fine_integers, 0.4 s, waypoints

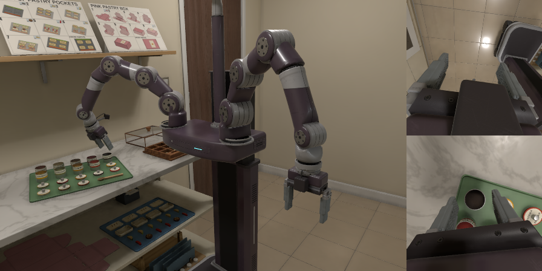R 236 -547 91, -42 -8 -90, -20 98 1, 64. L 173 528 97, 0 0 -100, 0 -100 0, 94. Base. Camera 885 858 542, -67 -69 -27, -71 71 -4
23608,-54695,9104,2775,-26849,500,6400,17323,52758,9714,31401,0,-17,9400,0,0,0

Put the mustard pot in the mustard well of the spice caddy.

23850,-54952,4471,2764,-26845,600,6400,17352,52727,9725,31407,0,-21,9400,-1,-6,-1
